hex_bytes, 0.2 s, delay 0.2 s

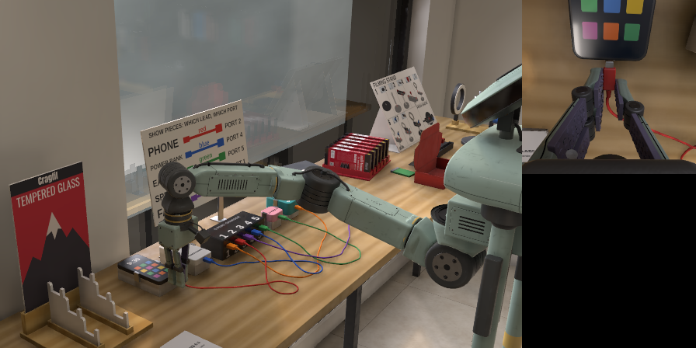R -181 775 1375, 0 100 0, 56 0 83, 12. Base. Camera 830, 1 35 94, 100 -1 0

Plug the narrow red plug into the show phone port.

8468008007F280D7F8FFF800800800
